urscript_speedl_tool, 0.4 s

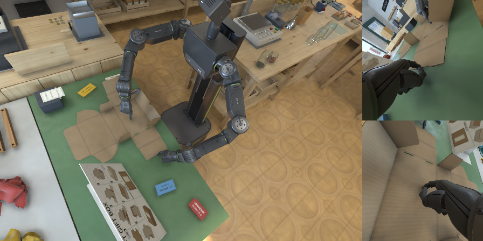R -168 1008 669, -3 94 34, 8 34 -94, 0, tips 28 66 79, 24 93 102, 4 34 53, -8 32 49, -18 31 46. L 78 1033 377, -10 99 -4, 96 9 -25, 0, tips 28 -65 80, 21 -89 103, 4 -34 54, -8 -31 49, -19 -32 46. Base. Camera 1036, 14 84 53, 99 -16 0

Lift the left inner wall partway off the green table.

speedl(in_tool([0.000, 0.000, 0.000, 0.00, 0.00, 0.00]), a=5) # right
rq_move(255) # right
set_thumb([0.000, 0.000, 0.000]) # right
set_index([0.000, -0.006, 0.001]) # right
set_middle([0.000, 0.000, 0.000]) # right
set_ring([0.000, 0.000, 0.000]) # right
set_little([0.000, 0.000, 0.000]) # right
speedl(in_tool([0.005, -0.004, 0.007, 0.43, 0.37, -0.05]), a=5) # left
rq_move(255) # left
set_thumb([0.000, 0.000, 0.000]) # left
set_index([0.000, 0.000, 0.000]) # left
set_middle([0.000, 0.000, 0.000]) # left
set_ring([0.000, 0.000, 0.000]) # left
set_little([0.000, 0.000, 0.000]) # left
set_base([0.000, 0.000, 0.000])
